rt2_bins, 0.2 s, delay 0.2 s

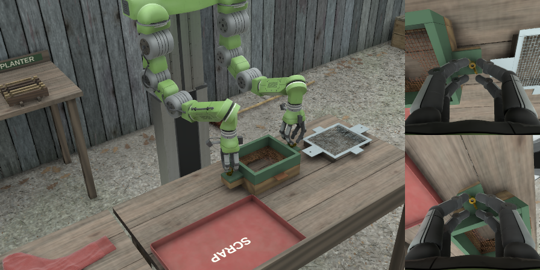R 498 -137 109, 0 0 -100, -91 40 0, 11, tips 19 -14 147, 18 14 146, -18 14 146, -18 -14 146. L 498 198 109, 0 0 -100, 13 99 0, 12, tips 18 14 147, 18 -14 147, -18 -14 147, -18 14 147. Base. Camera 1678 -981 1150, -73 45 -52, 55 83 -5

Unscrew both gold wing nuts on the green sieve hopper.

0 128 128 128 128 128 39 232 128 128 128 128 128 128 128 128 128 128 128 128 128 128 128 128 127 40 231 128 128 128 128 128 128 128 128 128 128 128 128 128 128 128
